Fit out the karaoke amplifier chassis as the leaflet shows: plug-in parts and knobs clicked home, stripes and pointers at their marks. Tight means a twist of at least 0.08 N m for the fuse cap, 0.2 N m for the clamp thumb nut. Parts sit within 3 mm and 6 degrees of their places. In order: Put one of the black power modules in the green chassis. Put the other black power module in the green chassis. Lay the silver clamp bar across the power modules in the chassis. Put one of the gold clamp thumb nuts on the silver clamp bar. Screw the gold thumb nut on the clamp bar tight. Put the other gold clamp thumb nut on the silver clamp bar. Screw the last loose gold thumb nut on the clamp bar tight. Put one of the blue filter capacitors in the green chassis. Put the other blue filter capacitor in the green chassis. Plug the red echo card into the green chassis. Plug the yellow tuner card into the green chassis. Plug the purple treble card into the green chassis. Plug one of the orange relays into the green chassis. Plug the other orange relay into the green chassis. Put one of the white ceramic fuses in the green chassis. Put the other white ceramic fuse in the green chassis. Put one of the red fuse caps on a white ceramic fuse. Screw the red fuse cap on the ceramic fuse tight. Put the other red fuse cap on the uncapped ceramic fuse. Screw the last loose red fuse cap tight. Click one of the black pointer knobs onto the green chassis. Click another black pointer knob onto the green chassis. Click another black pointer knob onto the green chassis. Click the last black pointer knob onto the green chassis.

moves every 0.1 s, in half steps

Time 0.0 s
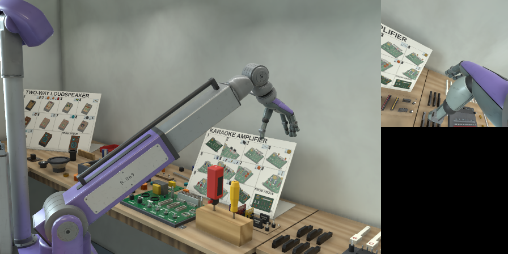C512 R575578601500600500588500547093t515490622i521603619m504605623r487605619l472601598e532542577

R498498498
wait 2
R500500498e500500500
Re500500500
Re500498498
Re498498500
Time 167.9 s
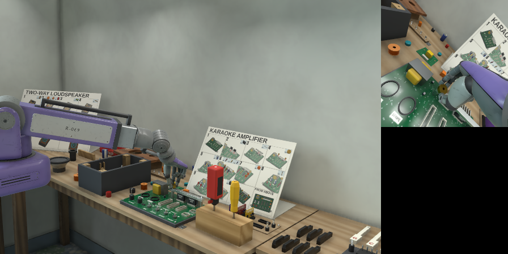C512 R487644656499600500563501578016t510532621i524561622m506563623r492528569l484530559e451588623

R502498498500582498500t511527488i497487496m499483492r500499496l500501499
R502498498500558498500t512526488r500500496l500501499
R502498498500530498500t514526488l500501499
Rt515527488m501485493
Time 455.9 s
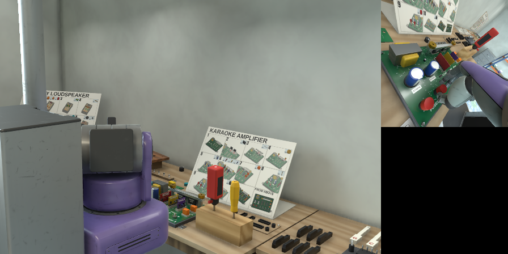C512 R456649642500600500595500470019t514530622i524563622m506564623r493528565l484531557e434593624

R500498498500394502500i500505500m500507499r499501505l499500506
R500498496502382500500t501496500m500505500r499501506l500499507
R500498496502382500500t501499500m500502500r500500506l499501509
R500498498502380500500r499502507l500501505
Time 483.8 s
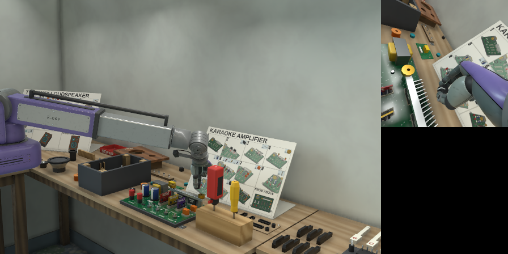C512 R511643655500600500519500598015t516532621i523559622m506563623r492528566l484531557e484588628

R480478455500574500500t501525489i498489497r500500497
R480484453500574498500r500500497
R480488453500574498500
R480490451500574500500
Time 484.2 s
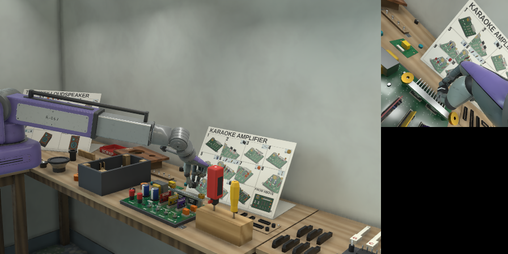C512 R507639646500600500565500576014t515532621i523558622m507563623r492528565l483531557e467585624

R478492451498574500500
R478494451498574500500
R478496451498574500500
R478498451498576500500
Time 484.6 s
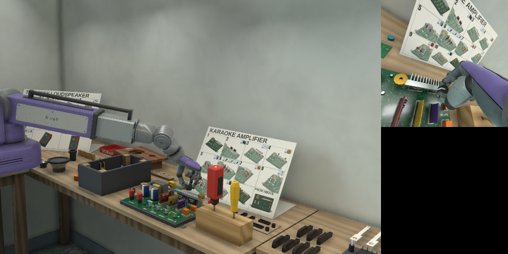C512 R503638636499600501594500534014t515532621i523558622m507563623r492528565l483531557e453584625

R480500451498574500500
R480500451498574500500
R480500451496574500500
R480500453496574500500i499492497
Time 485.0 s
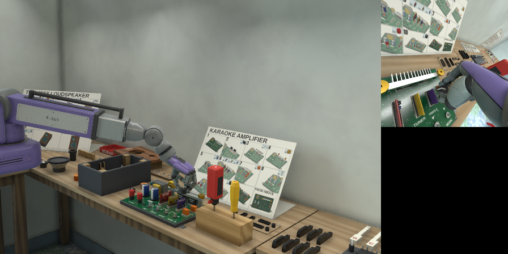C512 R498638626500600502598501482014t515532621i523558622m507563623r492528565l483531557e446583628

R480502453496574500500
R480502451498576500500
R480506449498576502500
R480508451498576502500
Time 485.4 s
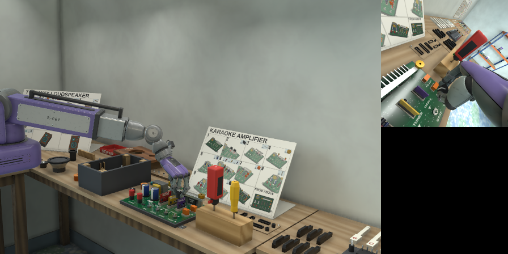C512 R495638618501600502581500441014t515532621i524559622m507563623r492528565l483531557e446584631

R482516455496574502500
R483524461496572502500m498484492
R489532472498560502500
R493540484498542502500
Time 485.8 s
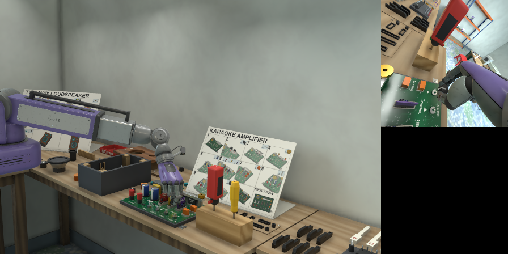C512 R491643609501600501538500407014t515532621i524559622m507563623r492528565l483531557e452588633

R496538494498522502500
R500522498t501520492i498493498m499485494
R500508500t500516494i499495499m499488495
R498504500500500502500
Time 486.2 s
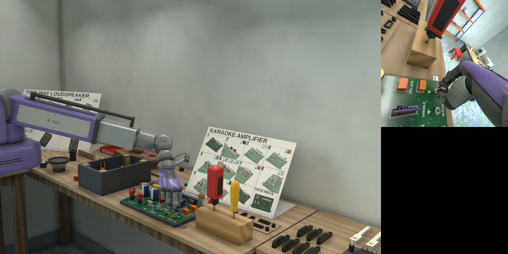C512 R491648608501600500529500404014t515532621i523559622m506563623r492528565l483531557e454592633

R498502500
hold
hold
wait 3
R500498500500490500500
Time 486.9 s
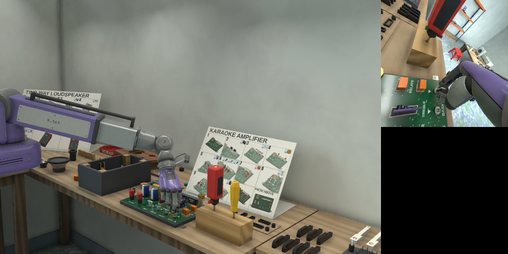C512 R491649608500600500529500404014t515532621i524559622m506563623r492528565l483531557e455593633

R502498502500482500500
R502500502500476498500
R502500502500478498500
R502500500500482498500
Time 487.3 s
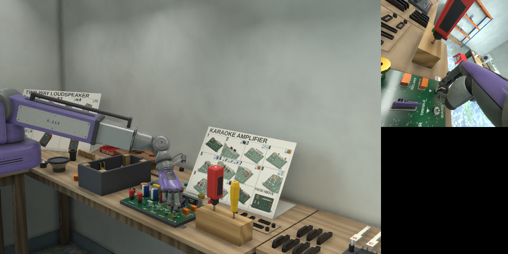C512 R491649608500600500542500409014t515532621i524559622m506563623r492528565l483531557e452593632

R502500500500486500500
R502502500t499516494
R500504500
R500508500
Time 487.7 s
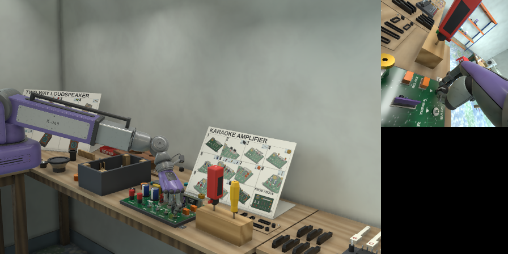C512 R492649608500600500547500412014t515532621i524559622m506563623r492528565l483531557e451593631

R498510500
R498510500
R498508502
hold
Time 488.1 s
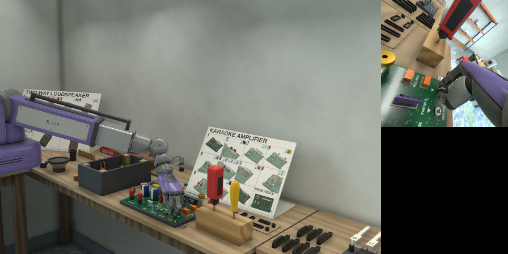C512 R492651608500600500547500412014t515532621i524559622m506564623r492528565l483531557e451595631

R500502500
hold
hold
hold
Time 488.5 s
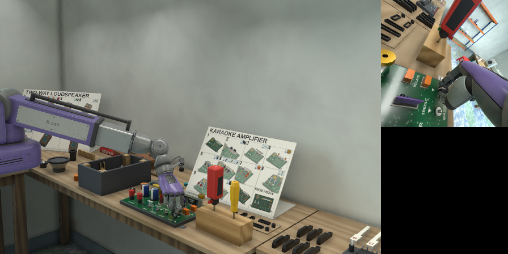C512 R492652608500600500547500412014t515532621i524559622m506563623r492528565l483531557e451595631

R498504500
R498510500
R498512500
R498514500t499518493i498493498m500486494
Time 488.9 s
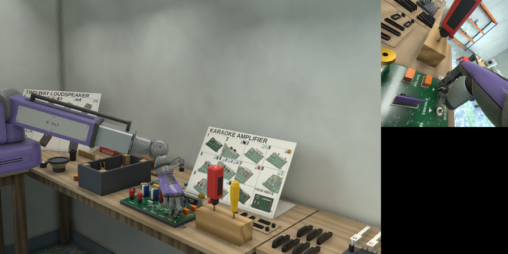C512 R492653608500600500547500412014t515532621i524559622m506563623r492528565l483531557e451596631

R498516500t500521492i498491497m500485493
R498518500t500523491i498490497m499484493
R498518500
Rt503525489m498486494
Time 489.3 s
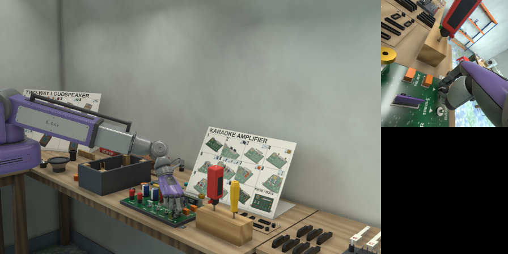C512 R492653608501600500548500412014t515532621i523558622m506563622r492528565l483531557e451597631

R498516500
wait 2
R498506500t501513496i499495499m501493498r500500499
R498500500t500499500i500499500m501500500r500500501l501500500
R498496500i499500500m500500499r499500500l500500499
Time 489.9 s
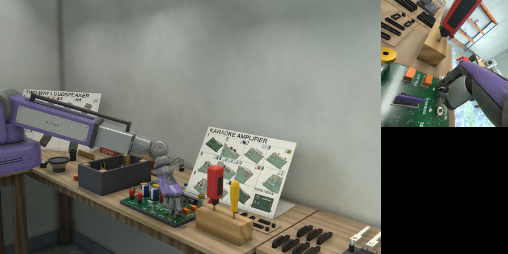C512 R492653608500600500548500412015t516532621i524560622m506564623r492528565l483531557e451596631

R498494500t500499500i499500500m499500500r500500499l499500500
R498494500i500501500m499500500r500500499l500500501
R498488500t500499500m500501500l500500501
R498464502500496500500t500496500i500505500m500504500r500500501
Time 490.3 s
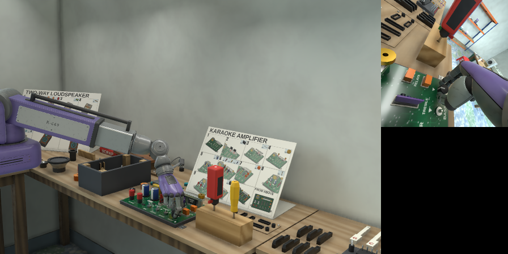C512 R492652608500600500547500412019t516530621i523561623m505566623r492528565l483531556e451595631

R500440512500494500500t499492500i500514500m501508500r500501506l500499505
R498432546500488500500i500513499m501506500l500500508
R499440582500482500500i500506499l500501506
R500458608500478500500t500499501r499501503l500502508
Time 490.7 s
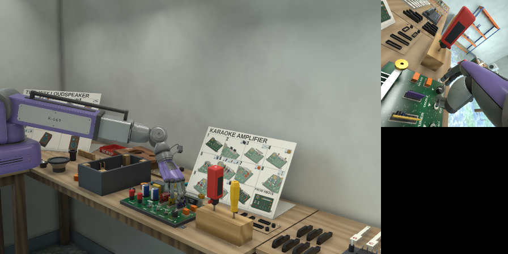C512 R492640617500600500554500416036t515523621i524574622m506573623r492529571l483530563e449585637

R502476616500476500500r499501503
R500490622500476500500r499501503l500501506
R500496622502478500500r500501503
R500500624502478500500i500500501r500501503
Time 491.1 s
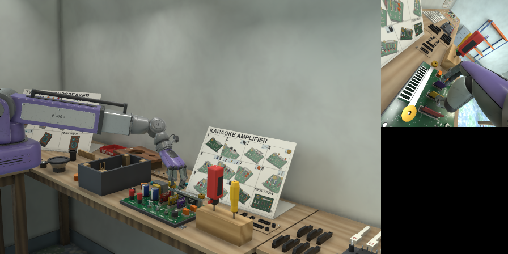C512 R492637641500600499567499426035t515523622i523573622m506573623r491531576l482531569e446583654

R500500622502476500500l500501502
R500500620502476500500
R500500620502478500500
R500500622502478500500
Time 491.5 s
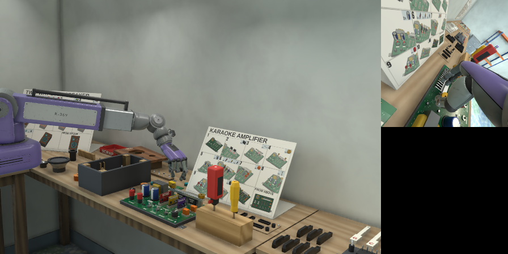C512 R492637665500600500578500437035t515523622i523573623m506573623r491532578l482532570e445583672

R500500622502476500500
R502500622502476500500
R502498622502478500500
R500498622502478500500
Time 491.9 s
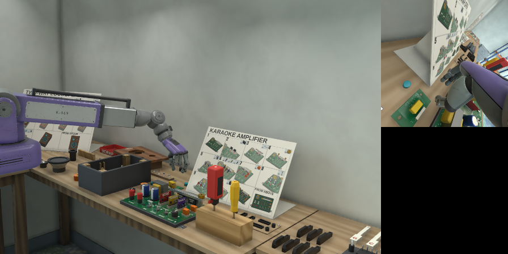C512 R493637690500600500587500450035t515523622i523573623m506573623r491532578l482532570e444583689

R500498622502476500500
R500500620502476500500
R502498620502478500500
R500498620502478500500
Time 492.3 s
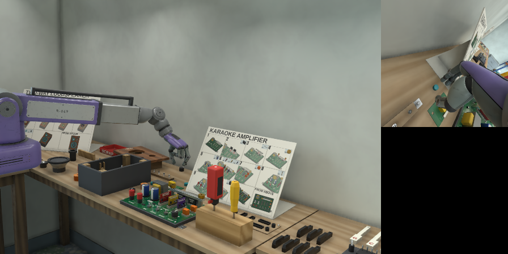C512 R493637715500600500594500465035t515523622i523573623m506573623r491532578l482532570e445583707

R500498622500476500500
R500500620500476500500
R500502618502478500500
R500512614502478500500
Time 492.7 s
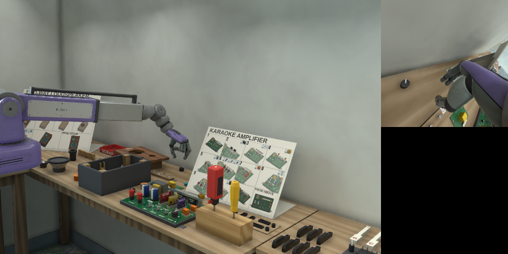C512 R493637739500600499598500480035t515523622i523573623m506573623r491532578l482532570e446584726

R500524606502478500500
R499540574502484500500
R501546534502490500500
R500536508
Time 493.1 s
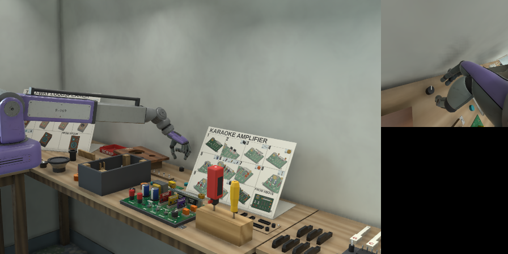C512 R493645756500600499600500491035t515523622i523573623m506573623r491532578l482532570e447590738

R500518498
hold
hold
hold
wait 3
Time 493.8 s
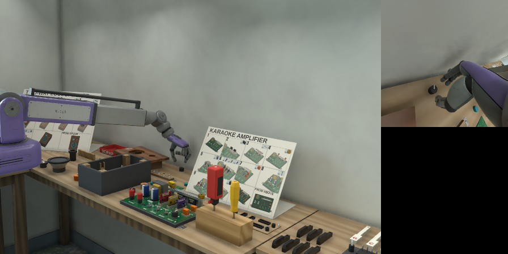C512 R493647756500600500600500492035t515523622i523573623m506573623r491532578l482532570e447592737

hold
hold
hold
R500498496
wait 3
R504512504500508498500
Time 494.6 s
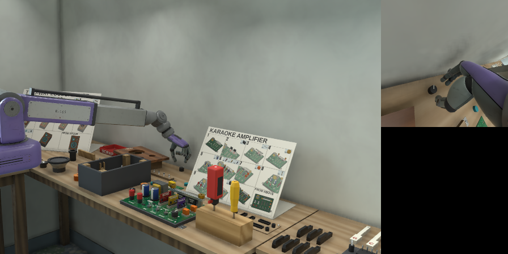C512 R493647755500600500600500492035t515523622i523573623m506573623r491532578l482532570e447592737

R508526508500516498500
R508532508500514500500
R504528504500508500500
R502526500
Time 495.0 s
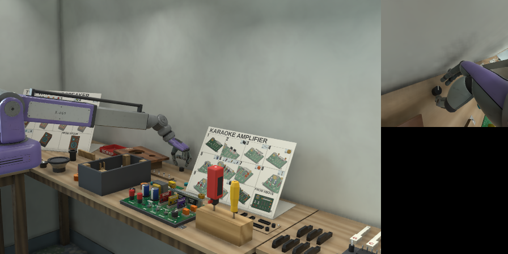C512 R495652757500600500599500484035t515523622i523573623m506573623r491532578l482532570e449598741

R500526498
R500524498
R498518498
hold
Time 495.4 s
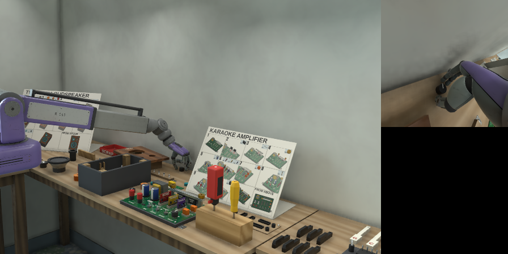C512 R495658757500600500599500483035t515523622i523573623m506573623r491532578l482532570e449602741

hold
hold
Rt500504500i500493500m500497500
R500498498t500506500i500492500m500496500
Ri500491499m500496500
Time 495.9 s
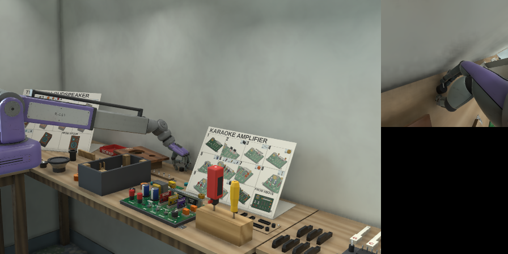C512 R495658757500600500599500483031t515524622i524570624m506571623r491532578l482532570e449602741

Rt500505500i500491499m500496500
Rt500505500m500496500
Rt500500499i500501500m500496500
Rt500500499m500496500
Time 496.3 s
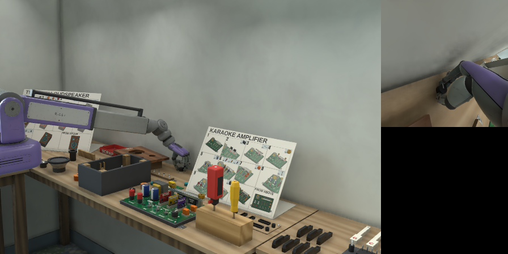C512 R495658757500600500599500483020t515529623i524562623m506565623r491532578l482532570e449602741

Rm500496500
Rm500496500
Rm500496500
Rm500495500
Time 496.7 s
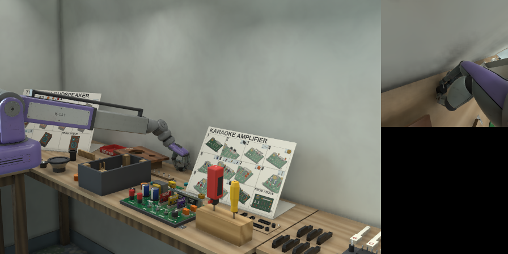C512 R495658757500600500599500483020t515528622i524564623m506561623r491532578l482532570e449602741

Rt501505499i500496499m500499499
Rt501513497i499492499m500496498r500499496l501500497
Rt501514496m500496497l502499496
R500496498t501514495i499493498m500494497r500499496
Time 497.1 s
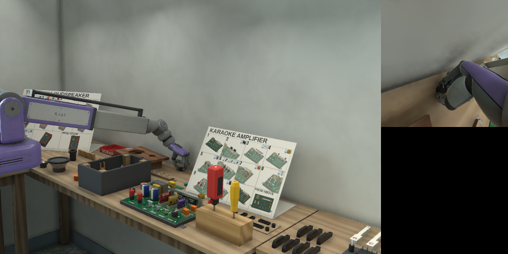C512 R495658757500600500599500483016t515530622i524562623m506560623r492531576l482532568e449602741

R500492498t502516495i499491498m500493497r500499496l502499496
R500480496t502518493i498489497m500491496r500499496l501499496
R498464494r500499496l501499496
R497442482500496500500t502519493i498488497m499490496r500499496l501500496
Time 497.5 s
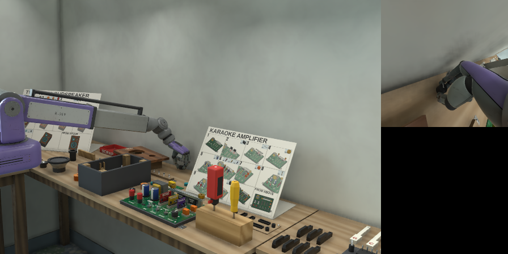C512 R495655757500600500599500483015t515531621i523562623m507560622r492530572l483530563e449599741

R495424460500494500500r500499496l501500497
R494422434500492500500r500499496l501500497
R493432414500492500500i498490497r500499496l500500498
R492450400500492500500t503522491i498489497m500490496r500500496
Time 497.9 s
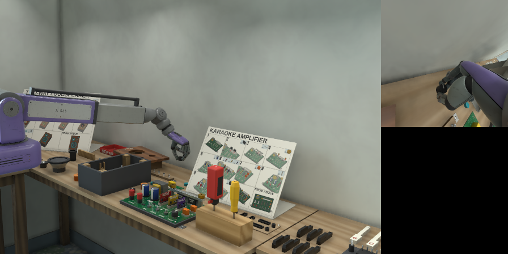C512 R494641745500600500599500488015t514530622i524561623m506559622r492528568l484530559e447587729

R490462392500492500500t504525490i498487496m500489495r500500496l500501499
R490474386500492502500t504527488i498485495m500488494l500501499
R490480384500492502500r500500497
R490488384500492500500
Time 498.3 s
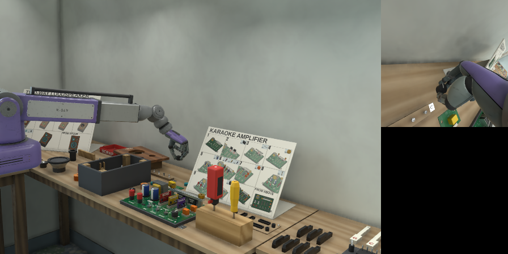C512 R492635723500600500600500494014t515531621i525561622m507559622r492529565l483531557e443582707

R490492384500494500500
R490496382500494500500
R490496382498492500500
R490498384498492500500
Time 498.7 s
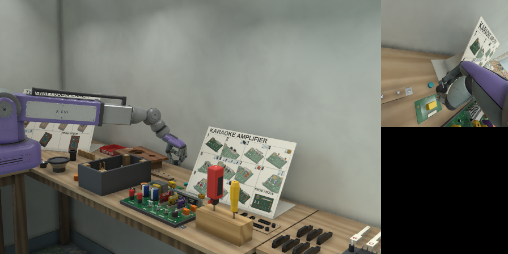C512 R490634700500600500600500500014t515531621i525561622m507559622r492529564l483531556e440581685

R490498386500492500500
R490500384500492500500
R490498384498492500500
R490498384498494500500
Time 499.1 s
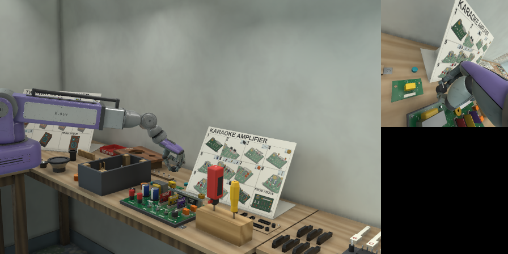C512 R488634677500600500600500506014t515531621i525561622m507559622r492529564l483531556e436580664

R490498386498494500500
R490500386500492500500t505527488m498487494
R490500384500492500500
R490500384500492500500
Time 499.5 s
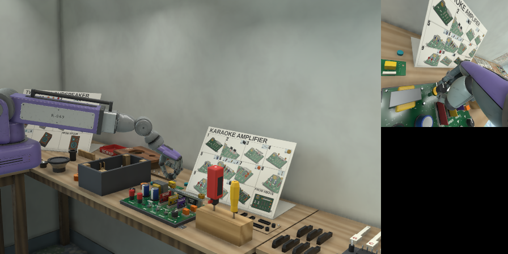C512 R486634654500600500599500511014t515531621i525561623m505559622r492529564l483531556e434580644

R490500386498492500500
R490502386498492500500
R490508386498492500500
R490522392498492500500
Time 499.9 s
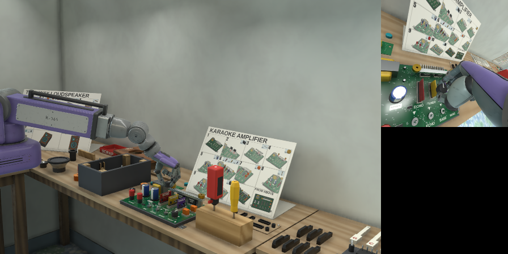C512 R484635630501600500599499517014t516531621i525561623m505558622r492529564l483531556e432581624

R492540402498494500500
R493552428500494500500
R495558460
R498546488
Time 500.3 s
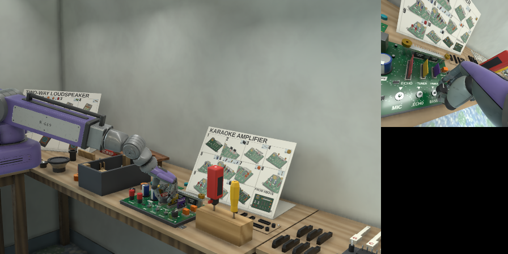C512 R482645615501600500598499521014t516531621i525561623m505558622r492529564l483531556e432589611

R500526500498500502500
R500510502t503523491i496486496m501490496
Rt502519493i497488497m501493497
hold
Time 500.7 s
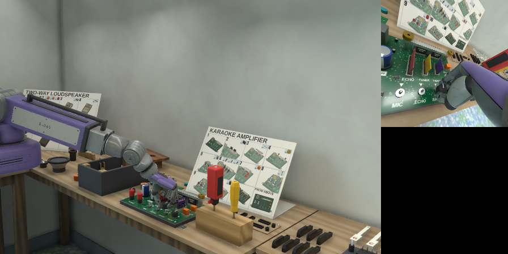C512 R482648615500600500598500521014t516531621i524562623m506559623r492529564l483531556e432592611

hold
Ri498489497
hold
hold
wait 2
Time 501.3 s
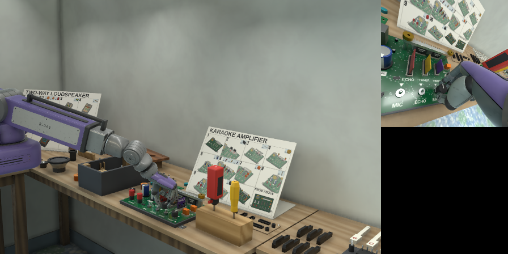C512 R482648615500600500598500521015t515530622i524561623m506559623r492529564l483531556e432592611

hold
R500500502
hold
hold
R498500500
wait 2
R502498500500498498500
R504498500500496498500
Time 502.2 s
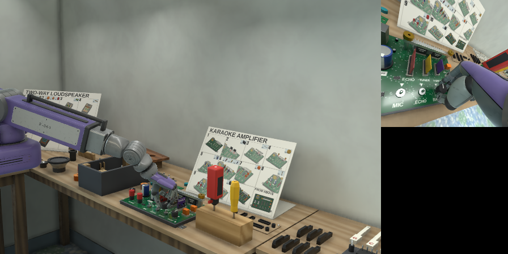C512 R482649615500600500598500521015t515530622i524561623m506559623r492529564l483531556e432592611

R506500500
R504502498500496500500
R502504500
R500504500
